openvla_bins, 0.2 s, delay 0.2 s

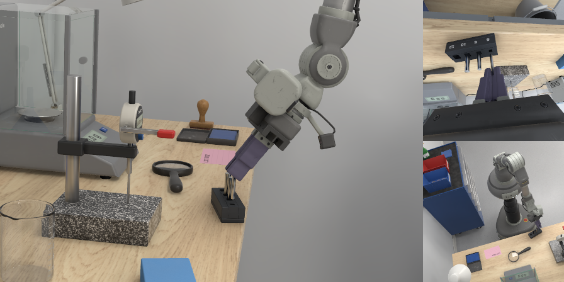R 42 47 1172, -63 77 9, 17 25 -95, 4. Camera 415, 7 -97 -24

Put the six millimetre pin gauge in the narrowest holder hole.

128 128 128 128 128 128 0
